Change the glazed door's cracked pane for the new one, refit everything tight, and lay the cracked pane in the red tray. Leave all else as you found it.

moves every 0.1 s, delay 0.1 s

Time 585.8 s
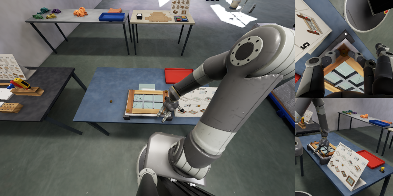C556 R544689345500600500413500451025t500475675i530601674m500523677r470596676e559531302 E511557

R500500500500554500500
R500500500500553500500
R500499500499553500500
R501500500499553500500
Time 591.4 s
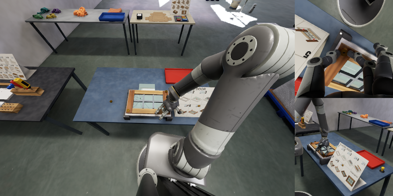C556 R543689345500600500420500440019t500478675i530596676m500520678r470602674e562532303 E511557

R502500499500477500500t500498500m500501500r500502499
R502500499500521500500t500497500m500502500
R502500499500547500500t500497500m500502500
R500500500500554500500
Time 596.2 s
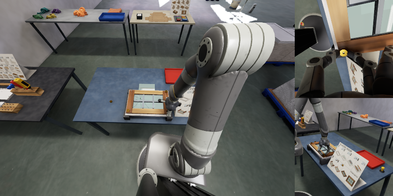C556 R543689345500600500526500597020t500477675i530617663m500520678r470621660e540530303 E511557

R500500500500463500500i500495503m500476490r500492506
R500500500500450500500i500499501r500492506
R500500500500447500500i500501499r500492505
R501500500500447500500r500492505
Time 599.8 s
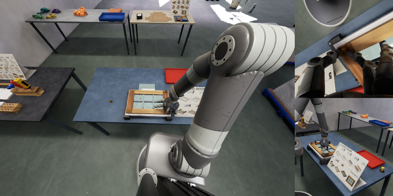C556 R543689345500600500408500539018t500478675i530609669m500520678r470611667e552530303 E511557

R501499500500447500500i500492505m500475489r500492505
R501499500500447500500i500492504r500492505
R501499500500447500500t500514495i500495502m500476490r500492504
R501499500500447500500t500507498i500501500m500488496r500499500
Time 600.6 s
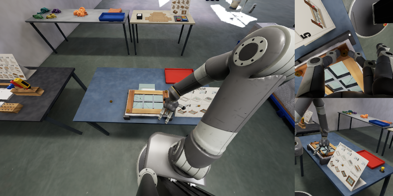C556 R543689345500600500439500421022t500477676i530604673m500522679r470605671e562532302 E511557

R500500500500553500500m500503499
R500500500500554500500
R500500500500554500500i500505497r500505497
R500500499500553500500t500499500i500511492r500512492
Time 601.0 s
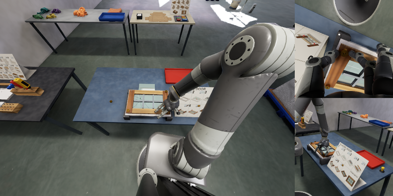C556 R543689345500600500400500492029t500474676i530604673m500525678r470605671e555531303 E511557

R500500500500553500500t500499500i500516489r500515490
R500500500499553500500t500499500i500512491r500513491
R500499500499552500500t500499500i500510492r500508493
R500500499500552500500i500506495r500504496
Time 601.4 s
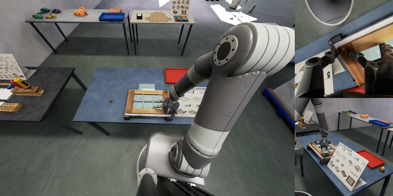C556 R543689345500600500427500568030t500473676i530619662m500526678r470622660e549530303 E511557

R500500499500553500500t500501500i500505496r500503497
R500500500500553500500t500505500m500496500
R500500501500552500500
R500500500500538500500t500505500m500496500
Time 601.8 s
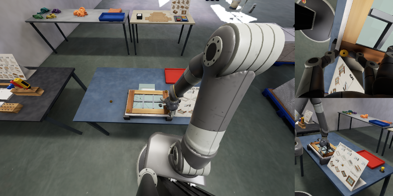C556 R543689345499600500502500600027t500475676i530624657m500524678r470621661e542530303 E511557

R500499500500516499500t500499500m500496500
Rt500499500m500495500
Rt500502499m500499499
Rt500509497i500498501m500492497r500501499
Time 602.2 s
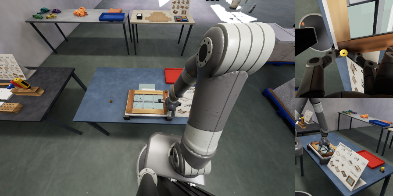C556 R544689345500600500526500596023t500474676i530624658m500521678r470621660e541530303 E511557

R500500500500485500500t500512496i500493506m500488495r500496503
R500500500500463500500i500490508r500493506
R500500500500450501500t500511497i500492506m500486495r500493505
R500500500500446501500t500512496i500494504m500484494r500495503
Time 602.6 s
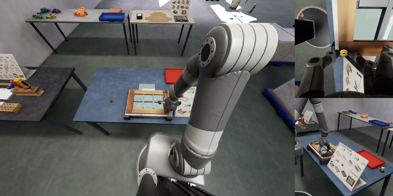C556 R544689345500600500489500599020t500477675i530613666m500520677r470614666e545530303 E511557

R500500500500447500500t500513495i500498502m500481492r500496503
R500500500500447500500t500515494m500479491r500493504
R500499500500447500500t500516494i500502499m500477490r500493504
R500499499500447500500i500499500m500477491r500497502
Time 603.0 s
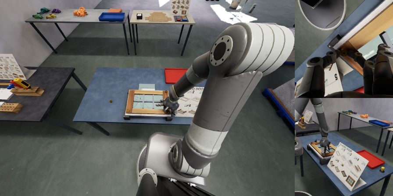C556 R544689345500600500418500558019t500478675i530608670m500520677r470607671e552530303 E511557

R500500499500447500500i500497502r500495502
R500500499500448500500
R500499499500448500500i500496502r500497502
R501499499500447500500t500514495i500499501m500478491r500496502
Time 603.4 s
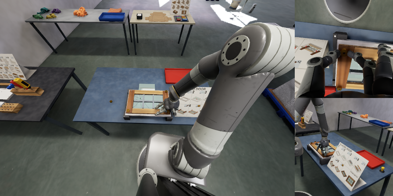C556 R543689345500600500402500479019t500478675i530606671m500521677r470600674e558531302 E511557

R501500499500447500500t500507498m500489496r500498501
R501500499500447500500t500499500i500502499m500499500r500500499
R502500499500476500500t500498500m500501500
R501500499500521500500t500497500m500502500r500502499
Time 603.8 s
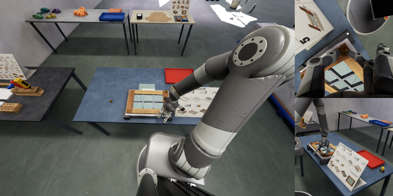C556 R543689345500600500445500416022t500477676i530605672m500522678r470599674e565533302 E511557

R501500499500548500500t500497500m500502500
R500500500500554500500
R500500500500554500500t500498500i500505496r500508496
R500500500499553500500m500501500r500509495
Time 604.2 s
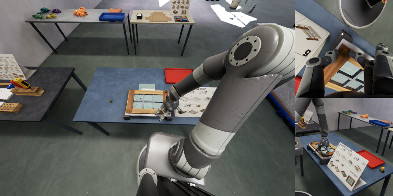C556 R543689345500600500404500471027t500474676i530605673m500524678r470601673e558531302 E511557

R500500500499553500500t500499500i500506496r500509494
R500500501500553500500t500499500i500514490m500501500r500511492
R500500500500553500500t500499500i500513491r500512491
R500500499500553500500t500501500i500516487m500499500r500513490
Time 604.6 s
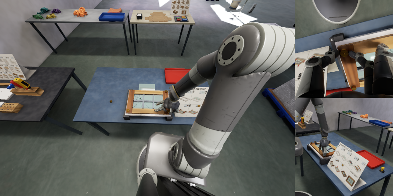C556 R543689345500600500414500551029t500473676i530611668m500525678r470614665e551530303 E511557

R500500499500553500500t500505500m500495500
R500499500500553500500i500508493
R500499500499553500500t500505500m500495500
R500500500499552500500t500501500m500498500
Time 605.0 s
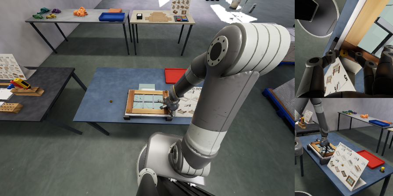C556 R544689345500600500481500598023t500476676i530621661m500522678r470624657e545530303 E511557

R500500501500524500500t500506497i500501499m500490496r500498502
R500500500501479500500t500512495i500497503m500481492r500494505
R500500500500453500500t500516494i500493506m500477490r500493506
R500499500500446500500i500491507r500492506
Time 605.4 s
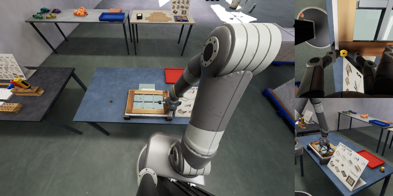C556 R544689345499600500489500599019t500478675i530620661m500520677r470621660e545530303 E511557

R500499500500446500500t500515494i500491506m500477490r500492506
R500499500500447500500i500493505r500492506
R500499500500447500500i500494504r500492505e511500499
R500499499500447500500i500492505r500492505
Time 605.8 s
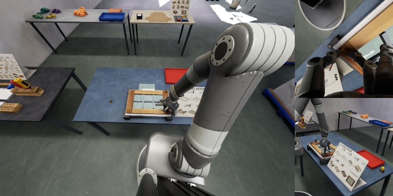C556 R543689345500600500419500558018t500478675i530610669m500520677r470612667e551530303 E511557

R501499499500447500500i500495503r500492505
R501499499500447500500i500496502r500492505
R501499499500447500500i500497501
R501499499500447500500t500514495i500497501m500478491r500497501
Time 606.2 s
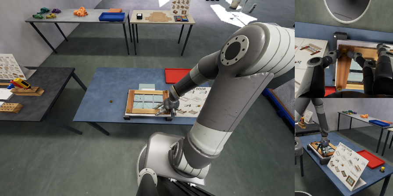C556 R543689345500600500402500478018t500478675i530603673m500520677r470602674e558531302 E511557

R501499499500447500500t500507498i500500501m500489496r500501499
R501499499500448500500t500499500i500502499m500500501r500503498
R501499500500476500500t500498500m500501500
R502500500500521500500t500497500m500502500
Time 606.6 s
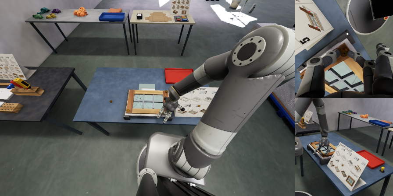C556 R543688345500600500445500417021t500477675i530603673m500521678r470602673e564533302 E511557

R500501500500547500500t500497500i500499500m500502499
R500500500500553500500i500499500
R500499500500554500500i500507496m500501499
R500500500500554500500
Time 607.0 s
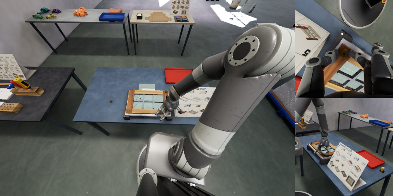C556 R544689345500600500404500471026t500474675i530594679m500524678r470602673e557531302 E511557

R500500500500553500500t500499500i500512493m500501500r500507496
R500500500500553500500i500515490r500514491
R500500499499553500500t500498500i500519487r500515490
R500500499499553500500i500519486m500501501r500513490
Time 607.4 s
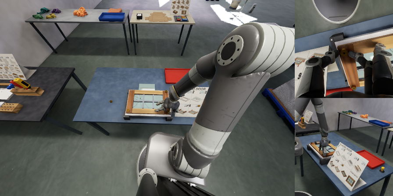C556 R543689345500600500414500552028t500474675i530604673m500525677r470612667e551530303 E511557

R500500500500553500500i500513491r500509493
R500500500500553500500i500511491r500507494
R500500500500552500500t500504500m500495500
R500499500500552500500
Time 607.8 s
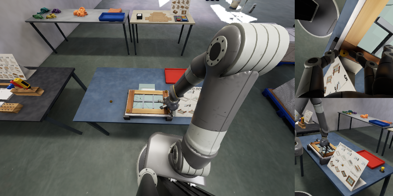C556 R543689345499600500481500598030t500472675i530621660m500526678r470624658e544530303 E511557

R500499500500538500500m500495500
R500500500500516500500t500501501m500495500
Rt500503499m500494498r500502498
Rt500509497i500496503m500485494r500499501
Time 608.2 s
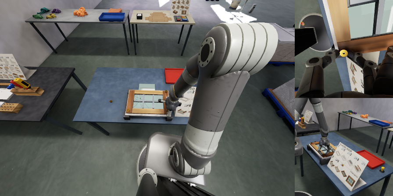C556 R544689345499600500526500596023t500475676i530625657m500521679r470622659e541530303 E511557

Rt500515494i500493506m500477490r500495504
R500500500500485499500t500516494i500493506m500477490r500492507
R500500500500463500500t500516494i500492506m500476490r500491507
R500499500500450500500i500492506r500492506
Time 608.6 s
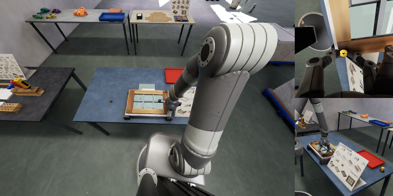C556 R544689345500600500508500600020t500476675i530618663m500519678r470616664e543530303 E511557

R500499500500447500500i500492506r500493505
R500500499500447500500i500492505
R500499499500447500500i500492505r500497502
R500499499500447500500
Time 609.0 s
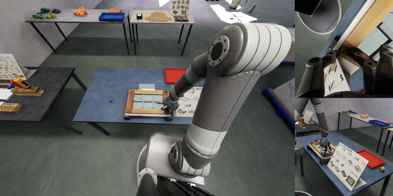C556 R543689345500600500432500573019t500477675i530608670m500520678r470609670e550530303 E511557

R501500499500447500500i500493504r500498501
R501500499500447500500
R501499499499448500500r500498501
R501499499499448500500i500497501r500497502
